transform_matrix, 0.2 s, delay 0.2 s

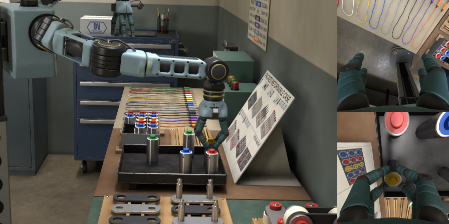R 442 -597 106, 0 0 -100, -90 43 0, 10, tips 19 -12 130, 19 14 131, -19 14 131, -19 -14 131. L 465 172 337, 0 0 -100, 0 -100 0, 112, tips 19 66 131, 19 -66 131, -19 -66 131, -19 66 131. Base. Camera -364 -1911 603, 43 86 -26, 90 -44 3
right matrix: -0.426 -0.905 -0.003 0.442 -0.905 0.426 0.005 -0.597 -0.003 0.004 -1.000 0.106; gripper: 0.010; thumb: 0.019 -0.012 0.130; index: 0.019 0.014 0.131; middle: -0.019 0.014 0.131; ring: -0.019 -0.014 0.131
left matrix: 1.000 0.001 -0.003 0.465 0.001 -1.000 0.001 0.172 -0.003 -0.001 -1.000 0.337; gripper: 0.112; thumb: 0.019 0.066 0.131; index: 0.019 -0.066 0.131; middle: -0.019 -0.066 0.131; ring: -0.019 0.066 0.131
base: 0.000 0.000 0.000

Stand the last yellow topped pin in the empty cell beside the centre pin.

right matrix: -0.427 -0.904 0.000 0.432 -0.904 0.427 0.002 -0.560 -0.002 0.001 -1.000 0.194; gripper: 0.000; thumb: 0.018 -0.001 0.126; index: 0.019 -0.003 0.123; middle: -0.019 -0.005 0.122; ring: -0.019 0.004 0.123
left matrix: 1.000 0.001 -0.002 0.464 0.001 -1.000 0.001 0.173 -0.002 -0.001 -1.000 0.337
